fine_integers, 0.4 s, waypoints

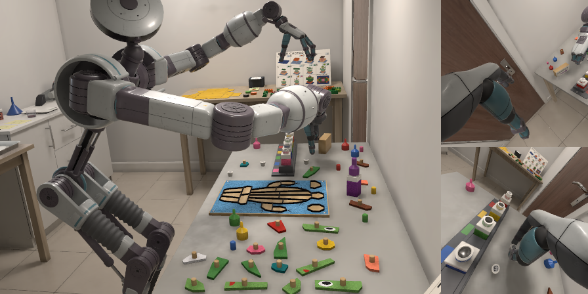R 766 199 45, 1 1 -100, 3 100 1, 4, tips 21 40 153, 24 75 155, 9 54 84. L 699 636 355, 0 0 -100, -96 30 0, 119, tips 22 14 152, 30 -130 154, 6 -130 154. Base. Camera 766 -1417 557, -21 93 -29, 98 20 -8
76614,19926,4523,505,31352,83,368,2108,4024,15264,2397,7474,15467,904,5390,8361,69871,63589,35526,-18629,25259,-23,11900,2152,1357,15193,2991,-12963,15359,581,-13016,15447,0,0,0

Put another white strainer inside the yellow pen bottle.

71560,24036,10947,2945,31211,49,0,2223,4937,15007,2527,6482,15161,903,5380,8024,69843,63598,35538,-18628,25256,-25,11900,2152,1357,15193,2991,-12963,15359,582,-13016,15447,-8,-14,-1
